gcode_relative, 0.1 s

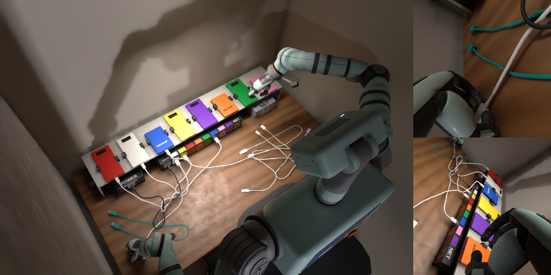R 498 -223 1043, 9 -3 -100, 26 97 0, 10, tips 15 24 90, 14 55 91, 5 37 63. L 293 460 800, -14 28 -95, -89 -45 0, 5, tips 15 -27 90, 15 -51 91, 6 -37 58. Base. Camera -86 446 2074, 44 -32 -84, -56 -83 2

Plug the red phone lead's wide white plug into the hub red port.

T1 G91 G1 X0.0 Y0.0 Z0.0 A0.0 B0.0 C0.0 S9.5
T2 G91 G1 X-0.2 Y0.1 Z6.9 A0.0 B0.0 C0.0 S0.0
T2 M100 (thumb) 0.0 2.9 1.3
T2 M100 (index) -0.2 -1.9 2.2
T2 M100 (middle) 0.0 0.0 -1.2
